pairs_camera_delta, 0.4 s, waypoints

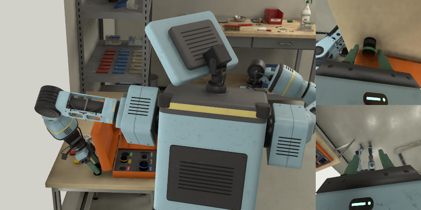R 395 44 1748, -3 91 41, 98 10 -16, 58. L -267 278 1827, 55 76 34, 1 -42 91, 55. Base. Camera 1052, 3 -91 -41

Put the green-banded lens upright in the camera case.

R: position x=+0 y=+0 z=+0 | L: position x=+0 y=+0 z=+0 rotation rx=+0.1 ry=-0.1 rz=+0.1 grip=-5 | base forward=+0 left=+0 turn_left=+0.0
